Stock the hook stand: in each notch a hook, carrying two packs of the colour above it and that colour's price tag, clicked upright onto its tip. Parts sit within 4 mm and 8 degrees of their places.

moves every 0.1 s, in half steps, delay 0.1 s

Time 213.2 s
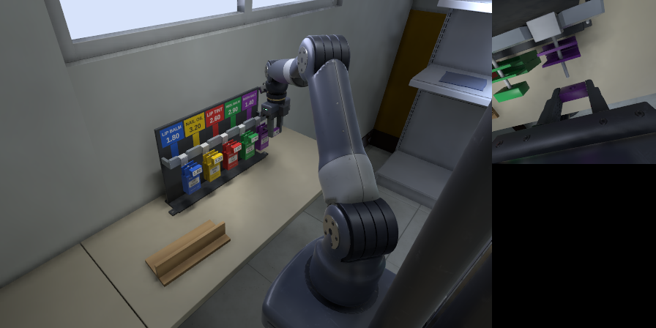C536 R529643489504600496567500574039e543550416

hold
hold
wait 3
R501498496
hold
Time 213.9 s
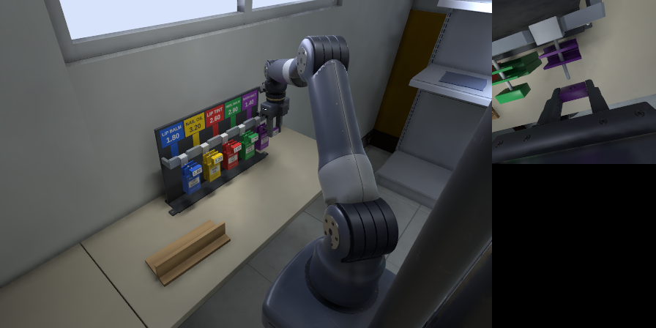C536 R528643490504600496567500574039e543551416

hold
hold
R495498503
R489500507
R487500510
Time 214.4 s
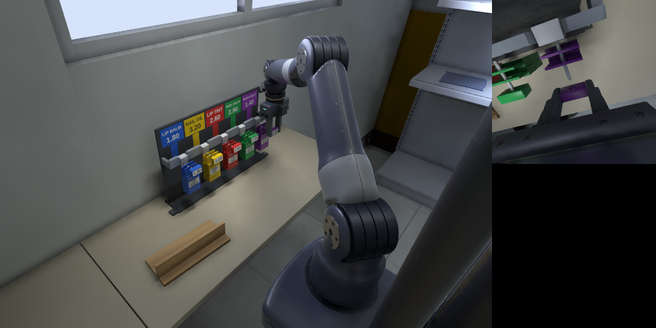C536 R527643490504600496567500574039e543551416

R488500511
R488500511
R488500508
R488500508
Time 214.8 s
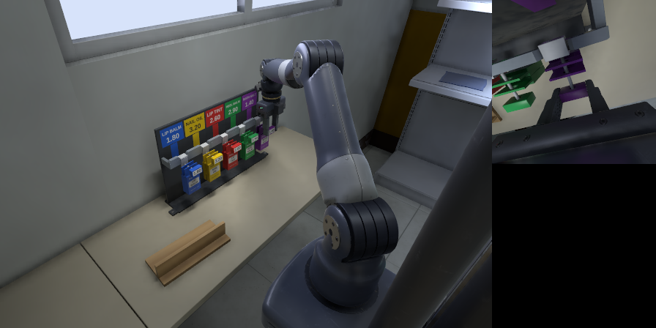C536 R525643493504600496567500574039e541553418

R488500508
R489500507
R492500507
hold
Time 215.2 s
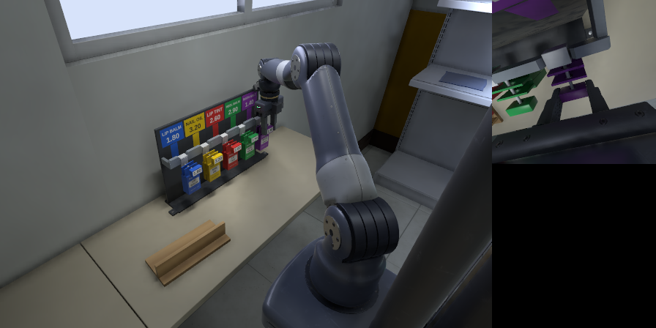C536 R524643494505600495567500574039e540555420

hold
R496498502
R498498499
R501498496
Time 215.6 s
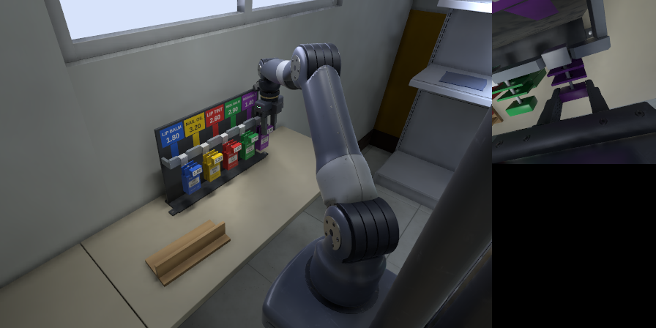C536 R524643494505600495567500574039e540556420

R504498495
hold
hold
R502500494498500499513
hold
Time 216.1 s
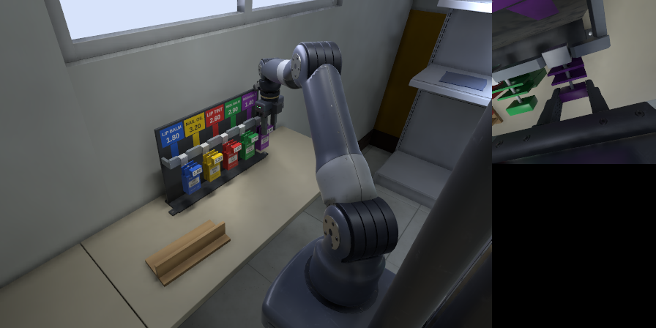C536 R524643494504600496567500574039e541554419

R503500497
hold
R507496495
R515490484
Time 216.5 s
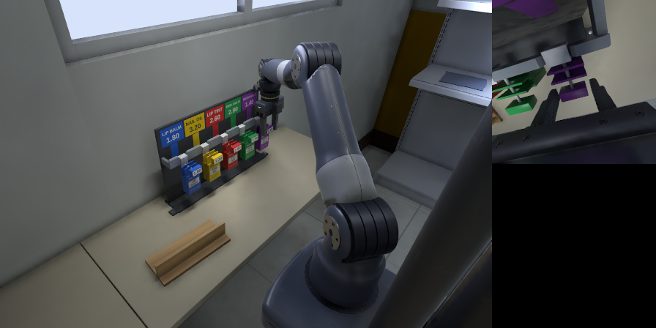C536 R524643493505600495567500574052e540555419

R535488477
R557494471
R577502472
R590512478
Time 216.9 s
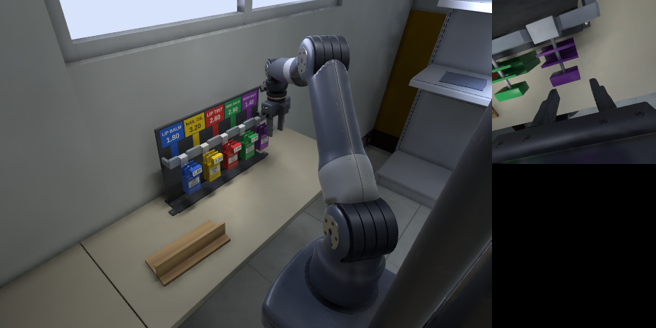C536 R531642489504600495567500574052e544550416

R585516484
R564514491
R537508496
R518504497
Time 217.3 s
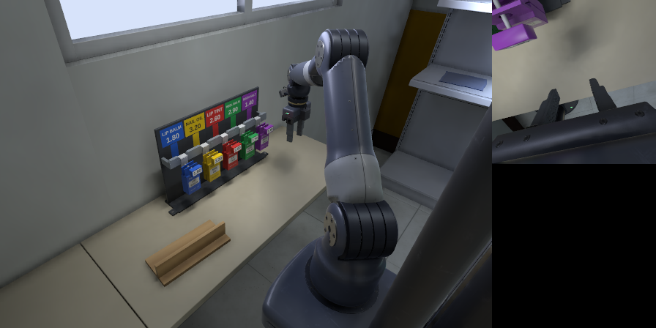C536 R548645486504600495567501574052e552547414

R508500496
R504498498
hold
hold
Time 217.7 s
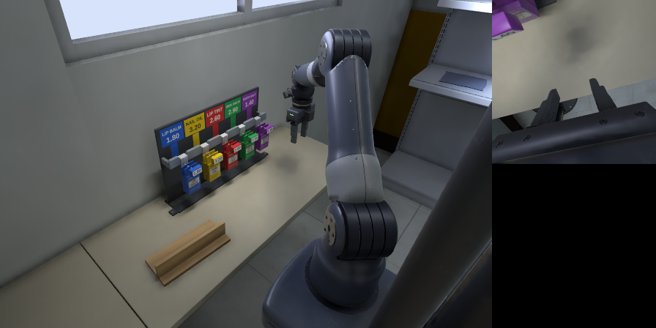C536 R551646485504600495567501574052e554547414

hold
hold
hold
hold
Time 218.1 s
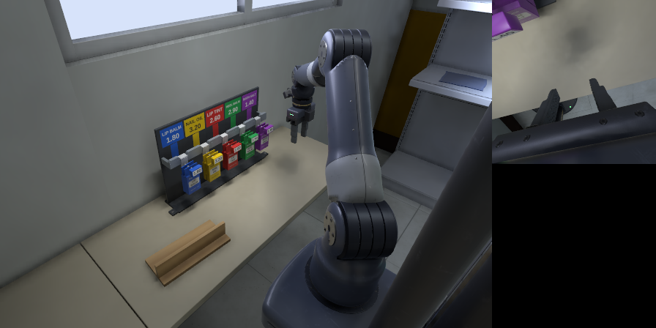C536 R551646486504600495567501574052e554547414

hold
hold
hold
hold
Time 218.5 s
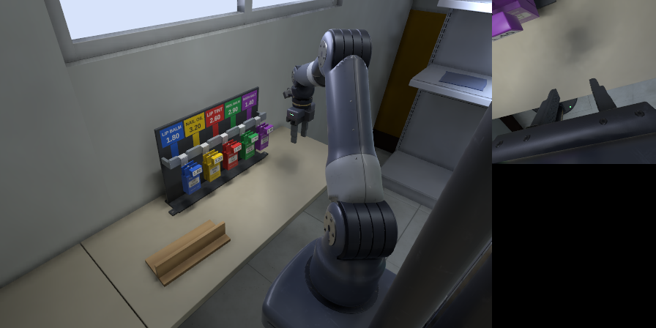C536 R551646486504600495567501574052e554547414

done
